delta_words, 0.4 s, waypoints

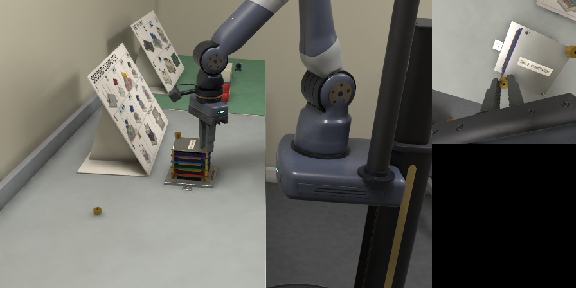R -2 496 1190, 0 100 0, -54 0 84, 15. Base. Camera 605, 2 38 92, 100 -4 0

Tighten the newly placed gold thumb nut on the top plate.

R up 1 away 2 ccw 26 open 15 B500500500
